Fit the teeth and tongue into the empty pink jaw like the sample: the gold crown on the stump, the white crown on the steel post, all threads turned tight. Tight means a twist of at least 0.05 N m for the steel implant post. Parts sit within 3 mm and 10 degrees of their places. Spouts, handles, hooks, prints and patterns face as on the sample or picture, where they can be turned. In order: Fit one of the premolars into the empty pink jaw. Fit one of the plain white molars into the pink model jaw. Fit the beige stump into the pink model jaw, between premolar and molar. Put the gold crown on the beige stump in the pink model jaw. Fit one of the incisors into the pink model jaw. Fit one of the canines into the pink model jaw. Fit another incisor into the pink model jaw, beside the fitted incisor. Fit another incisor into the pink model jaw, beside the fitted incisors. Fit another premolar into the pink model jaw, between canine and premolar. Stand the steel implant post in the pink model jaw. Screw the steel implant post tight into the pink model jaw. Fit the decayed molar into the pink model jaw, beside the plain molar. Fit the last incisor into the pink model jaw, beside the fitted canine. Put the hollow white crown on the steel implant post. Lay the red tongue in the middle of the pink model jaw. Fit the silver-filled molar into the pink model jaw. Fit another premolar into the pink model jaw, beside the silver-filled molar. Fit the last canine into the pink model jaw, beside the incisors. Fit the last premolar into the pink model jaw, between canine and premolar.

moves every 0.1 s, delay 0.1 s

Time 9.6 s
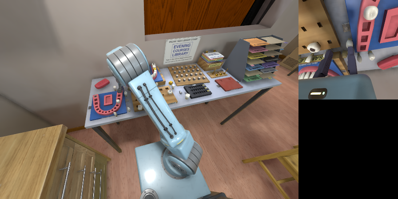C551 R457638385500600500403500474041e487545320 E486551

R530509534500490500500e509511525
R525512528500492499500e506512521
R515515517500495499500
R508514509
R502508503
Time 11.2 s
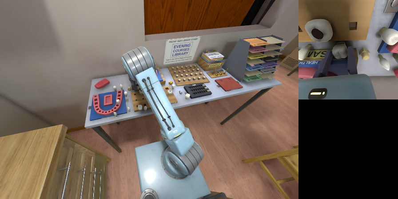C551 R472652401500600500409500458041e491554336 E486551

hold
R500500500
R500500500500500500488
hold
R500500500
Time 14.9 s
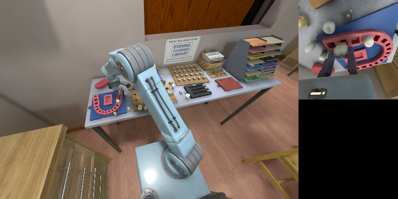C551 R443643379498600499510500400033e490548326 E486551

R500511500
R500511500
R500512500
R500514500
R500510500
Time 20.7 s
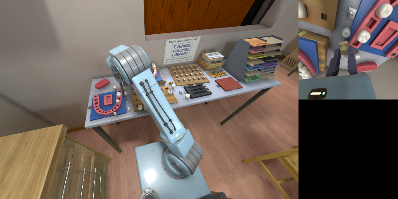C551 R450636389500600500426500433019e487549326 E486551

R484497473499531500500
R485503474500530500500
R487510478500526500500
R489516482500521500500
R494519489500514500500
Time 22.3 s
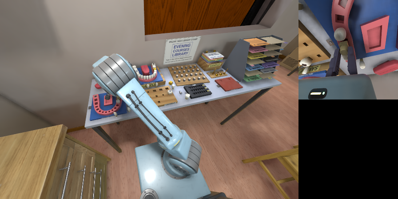C551 R441645374501600500400501490019e476550314 E486551

R500511500
R500512500
R500513500
R500514500
R500510500
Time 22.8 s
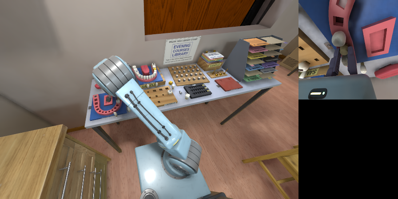C551 R441650374501600500400501490019e475552315 E486551

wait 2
R500504500
R500502500500500500510
R498501500500500500507
R497500500
hold
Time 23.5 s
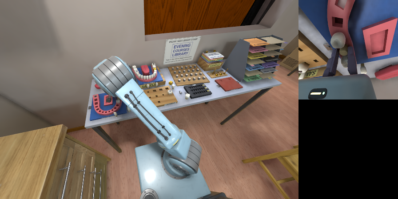C551 R441651374501600500400501490026e475553315 E486551

R500498500
R501491500
R504482502500501500500e504493494
R514476507500503500500
R526476513500506500500
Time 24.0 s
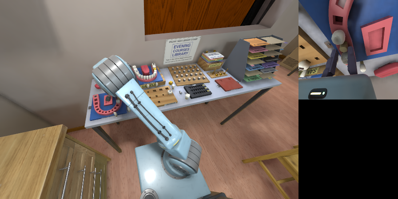C551 R441646374501600500400501491026e475551314 E486551

R538481520500509500500
R543490523500510500500
R545496525500510500500
R548497526500511500513
R548497525500511500500
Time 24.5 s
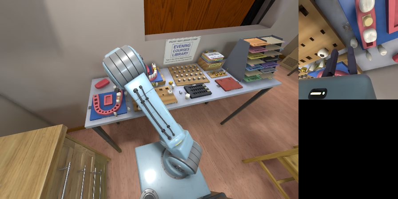C551 R460638384501600500400501506026e485546318 E486551

R547498525500511500500
R547499524500511500500
R547499525500511500500
R547500525500510500500e513505519
R547500525500510500500
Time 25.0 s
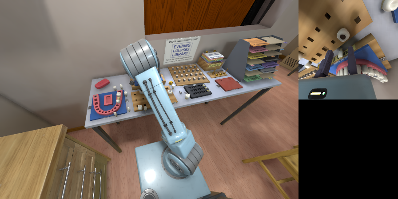C551 R486637398500600500404501527039e495545327 E486551

R546501524500511500500
R546501524500511500500
R546502525500510500500
R547502525500510500500
R548503525500511500500
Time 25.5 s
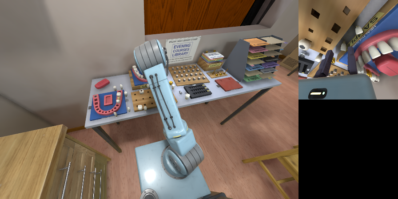C551 R511638411500600499411500545039e504549338 E486551

R547503525500511500500
R545507524500511500500
R544511523500510500500
R538518520500508500500
R531523516501507500500
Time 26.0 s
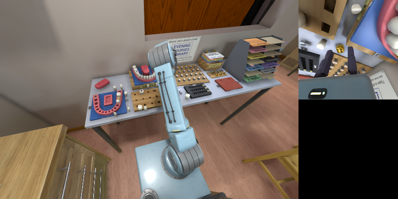C551 R537641424500600499421501562039e516558352 E486551

R521522511501505500500
R513517507500503500500
R506510503
hold
R500500500
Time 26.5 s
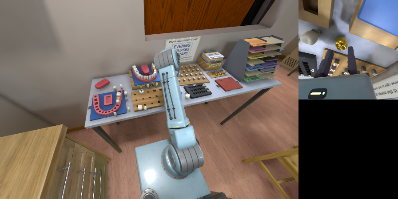C551 R547651430500600499427500568039e522567359 E486551

hold
hold
R500502500501500499500
R499505499e494503500
R499510499
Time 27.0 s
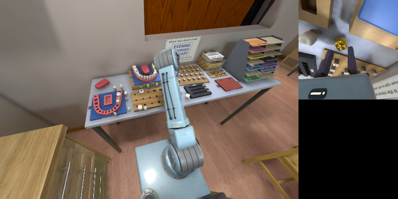C551 R547652430500600500427500568039e521567359 E486551

R499513500
R500513500
R500513500
R501510499
R502506499
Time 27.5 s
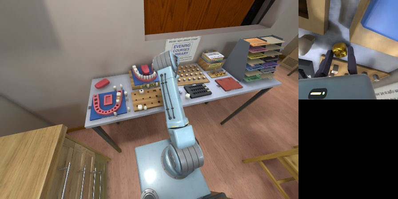C551 R547658429500600500427501568039e520570361 E486551

hold
hold
R500500500500500500487
hold
hold
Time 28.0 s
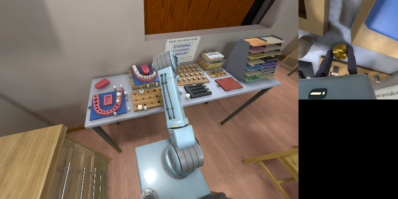C551 R548659429500600500427500568034e520570361 E486551

hold
hold
R500500500500500500493
R500500500500500500504
hold
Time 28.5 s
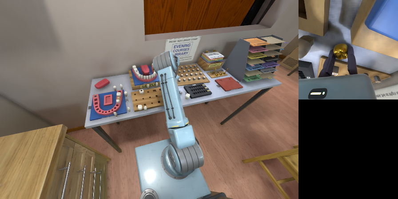C551 R548659429500600500427500568031e520570361 E486551

hold
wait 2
R497489498500499500500
R493478496
R485466492500497500500
R477463489500495500500
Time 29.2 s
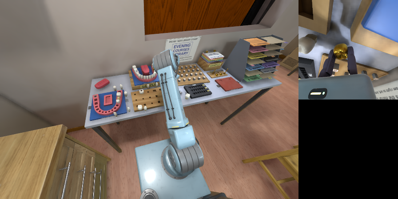C551 R546654428500600500426500567031e520567359 E486551

R468467483500493500500
R461478479500491500500
R455487477499490500500
R453492477499489500500
R453496477500489500500e476486477
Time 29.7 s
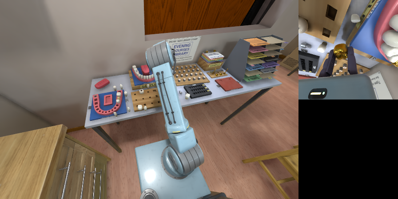C551 R528640419500600500417500556031e511554347 E486551

R454497476500489500500e477488477
R453498475500490500500
R452498475500490500500
R453499476500489500500
R453499476500489500500
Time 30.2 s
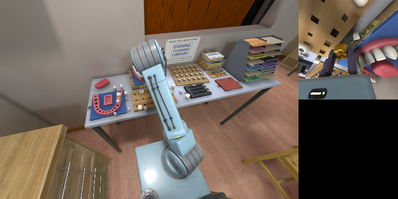C551 R503638406501600500408500539031e499547334 E486551

R452500475499489500500
R453500476500489500500
R453501476500489500500
R454501476500490500500
R452502475500489501500e481502483
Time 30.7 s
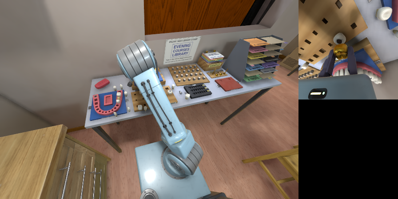C551 R477638393501600500402501519031e491545323 E486551

R453502475500489501500
R454503476500490500500
R454504477500490500500
R456506478500490500500
R465508481500492500500
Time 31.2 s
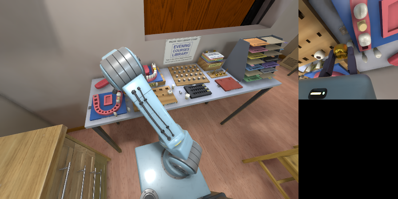C551 R451640380500600500400500499031e481547315 E486551

R475510487500494500500
R485510493
R494507497500499501500
hold
R500499500500499500500
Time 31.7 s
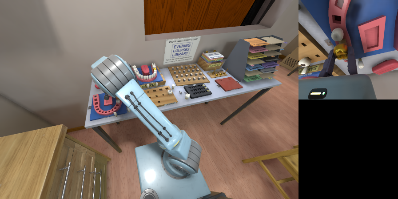C551 R439644373500600501400500490031e476550313 E486551

hold
hold
R501501501498504500500
R500502501496507501500
R500504501496506501500
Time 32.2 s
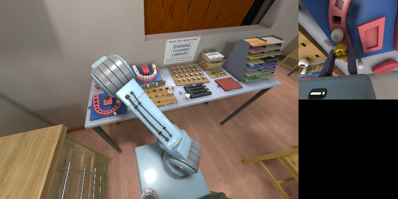C551 R439644374500600499400500491031e476551313 E486551

R500505500
R500507500
R500508500
R500509500
R500509500
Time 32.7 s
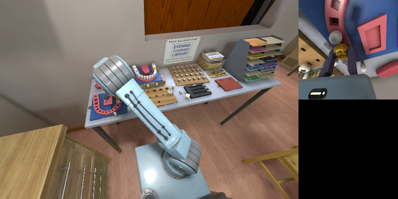C551 R439647374499600496400499497031e475552315 E486551

R500509500
R500508500
R500506500
hold
hold
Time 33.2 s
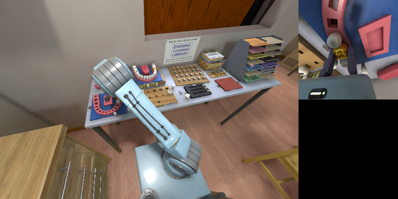C551 R439650374499600496400499497031e474554316 E486551

R500503500500500500500
R500502500500500500510
R499501500500500500507
R498500500
hold
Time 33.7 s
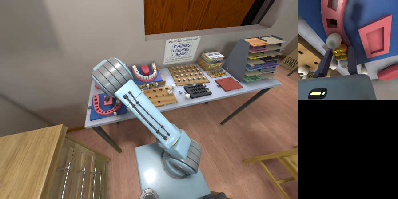C551 R439650374500600496400500497039e474554316 E486551

R499497500
R500489501
R503480502500501500500
R512475507502502500500
R522476514504504499486
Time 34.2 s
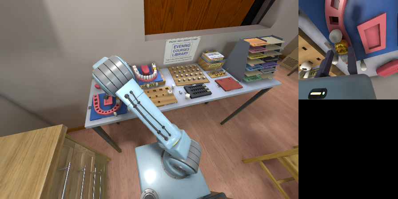C551 R440644374500600497400500498038e475552315 E486551

R535482522506506498500
R544490527508507498500e512490500
R548495530509507498500
R548498530509508498500
R548500531509508498500
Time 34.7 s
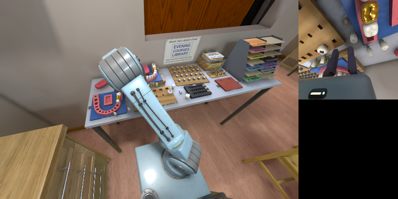C551 R461638388503599510400502509024e482546315 E486551

R547501530509508499500
R547503529510507499500
R548506529510507499500
R543508527508507499500
R537510524507506499500
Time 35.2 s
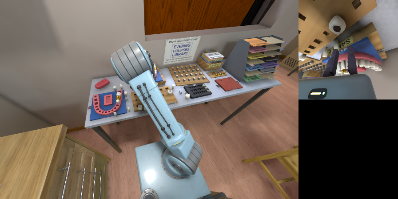C551 R486639404508596526403501524024e489545321 E486551

R525511516506504500500
R515511509504503500500
R506507504
hold
hold
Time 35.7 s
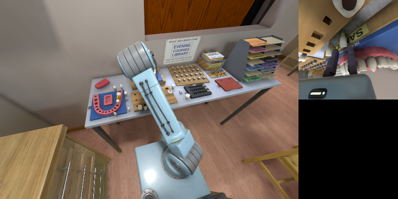C551 R496644410510594532404500529024e491547327 E486551

hold
R499503499
R499507499
R499511500
R500513500
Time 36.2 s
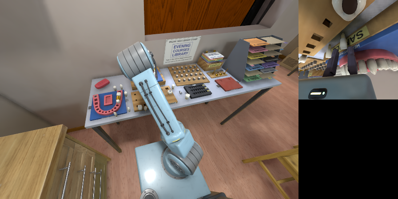C551 R496646410510594532404500529024e491548327 E486551

R501511499
R501506499
R502502500
hold
hold
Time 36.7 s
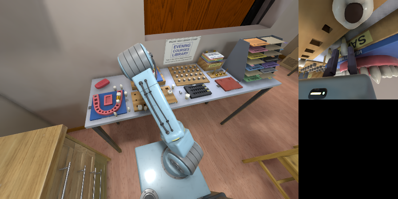C551 R497650409510594532404500529024e491549329 E486551

R500500500500501500488
hold
hold
hold
hold
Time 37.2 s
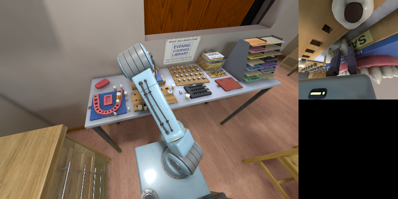C551 R497650409510594532405500530018e490549329 E486551

R500500500500500500493
hold
hold
R500490500
R499479500
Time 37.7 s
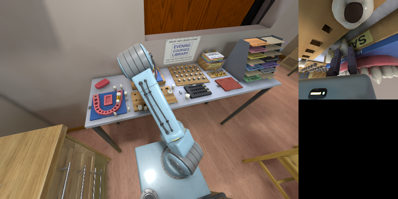C551 R497650409510594532405500530018e490549329 E486551

R498470498500499500500
R494466494500498500500
R485472484499495500500
R473479474499492500504
R466488467499490500500e494488469
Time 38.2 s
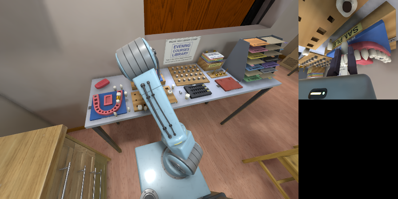C551 R492634405508594532403500525017e492542321 E486551

R463492464499489500500
R462494462499489500500
R462494463499489500500
R463496464500489500500
R463498463500489500500
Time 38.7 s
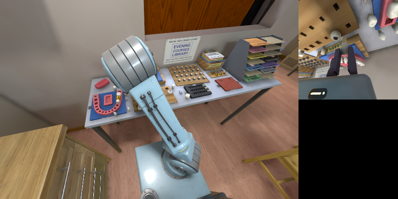C551 R472630385502595532400500505018e490536305 E486551

R462498462500488500500
R462498463500488500500
R462500464500489501500
R462502463500489501500
R463507463500489500500
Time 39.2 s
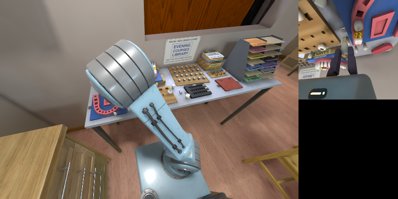C551 R451629365495595532401500484018e489534292 E486551

R464513464500489500500
R466517467501490500500
R470517471501491500500
R476515477500493500500
R484511485500495501500
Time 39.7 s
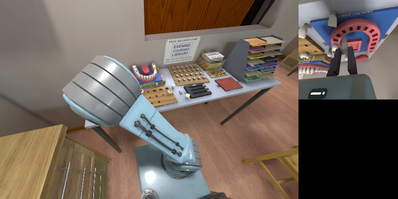C551 R433637347489594532406501465018e482536284 E486551

R493506492
R498502497
hold
hold
R500501500
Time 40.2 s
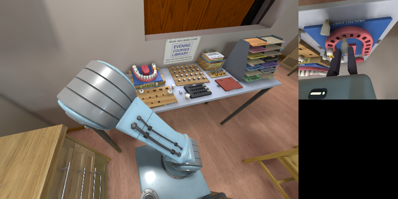C551 R430639344487594531407500463018e480538283 E486551

R500503500
R500506500
R500509500
R500511500
R500512500
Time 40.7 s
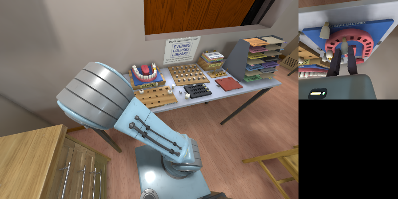C551 R430642344487594531407500463018e479539283 E486551

R500512500500499500500
R500511500
R500507500
hold
hold
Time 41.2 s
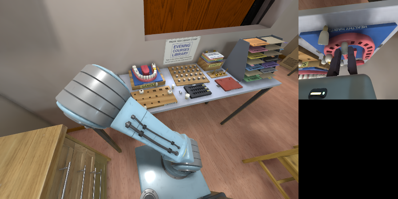C551 R430646345487594532408500462018e476540285 E486551

R500503500500500500500
R500501500500500500510
R498500500500500500507
R497500500
R498499499
R500498499
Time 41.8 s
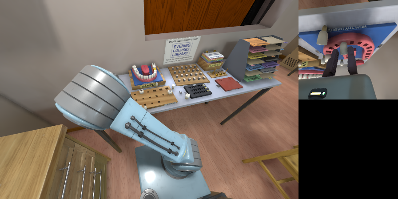C551 R429646344487594532408500462025e476541284 E486551

R501491500
R504483501499499499500
R516480502498498498500
R529482504496497497503
R541487505494495496500e530482510
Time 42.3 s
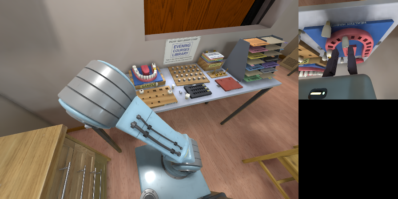C551 R432640345488594531408501461025e481537284 E486551

R547493505493494496500
R551498505493494495500
R552500506493493495500
R550502506493493496500
R550503506493494496500
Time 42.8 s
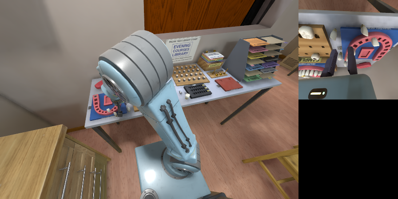C551 R457636347493598518413503451028e498529291 E486551

R550505505492494496500
R549507505492494496500
R546509506493494496500
R537511504495495497500
R526513503496497498500
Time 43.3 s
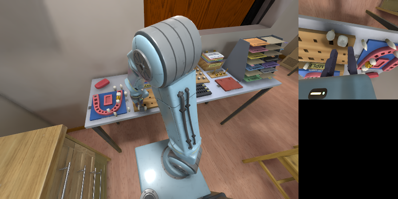C551 R484639350498600504419501441028e509526299 E486551

R515513502
R506508501499499499500
hold
R500500500
hold
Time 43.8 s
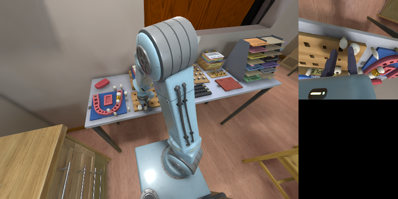C551 R492644351500600500422500438028e509528304 E486551

R500501500
R500503500
R500506500500501500500
R500510500
R500513500
R500515501
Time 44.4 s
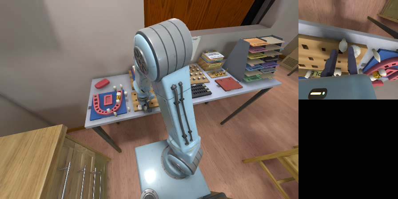C551 R492647351500600500421500439028e508529305 E486551

R500514500
R500510500
R501506501
hold
hold
